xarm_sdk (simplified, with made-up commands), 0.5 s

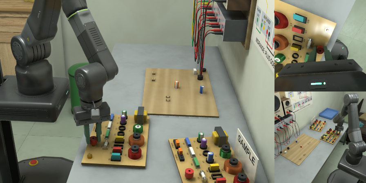R 357 -333 38, 0 0 -100, -92 -40 0, 25. Base. Camera 565 -1333 735, -6 89 -46, 100 7 1
arm.set_servo_cartesian([356.8, -333.4, 37.8, -180.0, -0.1, -66.4])
arm.set_gripper_position(190)
base.move(0.0, 0.0, 0.0)

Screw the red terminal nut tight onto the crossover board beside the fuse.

arm.set_servo_cartesian([356.7, -333.7, 37.0, -180.0, -0.1, -134.3])
arm.set_gripper_position(159)
base.move(-0.1, 0.0, 0.0)
